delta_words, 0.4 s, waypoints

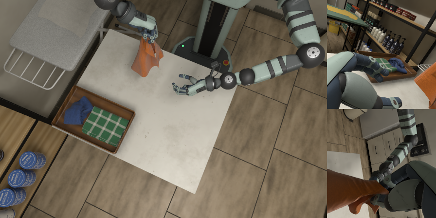R -57 676 437, 4 97 -25, 99 -1 13, 0, tips 9 36 105, 20 39 104, 1 43 105, -8 36 47. L 55 872 362, -79 29 54, 56 0 83, 36, tips 12 -15 105, 20 -63 106, 5 -64 105, -8 -34 55. Base. Camera 1065, -1 96 27, 100 1 0

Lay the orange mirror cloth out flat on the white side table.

R right 0 open 1t506522491i496490495m503489494r500499501 L left 22 up 2 away 15 tipaway 1 cw 9 tipleft 2 open 1t500500500i500500500m500500500r500500500 B500500500
